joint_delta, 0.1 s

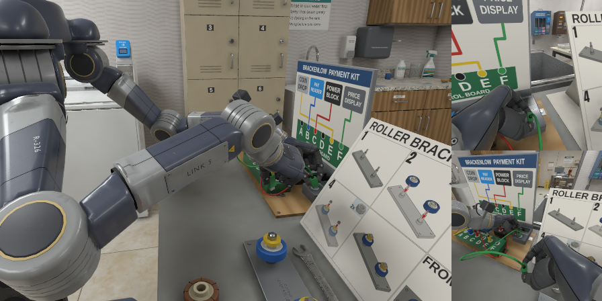R joints 66 62 -78 98 79 -57 29, 524 -179 141, -5 57 -82, 100 10 0, 5, tips 7 32 124, 16 59 125, 6 45 63, -10 43 56, -22 42 51. L joints -2 50 -36 54 25 -41 46, 689 -72 68, 15 -57 -81, -99 -7 -14, 6, tips 11 -30 124, 17 -57 125, 7 -45 63, -10 -43 56, -22 -42 51. Torso joints 565. Base. Camera 305 -746 426, 18 92 -35, 98 -19 0

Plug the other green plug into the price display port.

R497501501496502499499495t504512497i501489497m500500500r500500500l500500500 L494500498478501505498494t508467487i505529485m500500500r500500500l501501501 B500500500
